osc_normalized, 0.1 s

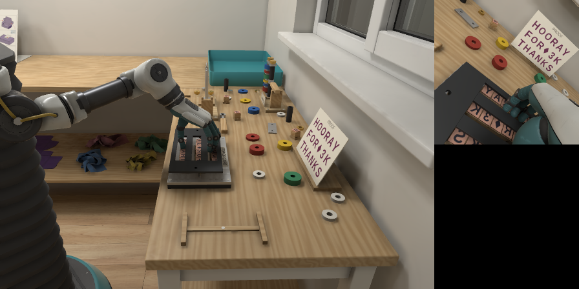R 481 -333 56, 0 0 -100, 77 -64 0, 58, tips 15 9 124, 21 82 125, 4 83 125, -13 82 122, -27 79 109. Base. Camera -18 -950 473, 60 65 -46, 74 -67 2

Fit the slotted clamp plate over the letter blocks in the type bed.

[0.000, 0.000, 0.000, 0.000, 0.000, 0.000, -0.40, 0.000, -0.008, 0.000, 0.000, 0.010, 0.000, 0.000, 0.010, 0.000, 0.000, 0.012, 0.000, 0.000, 0.013, 0.000, 0.000, 0.000, 0.000]
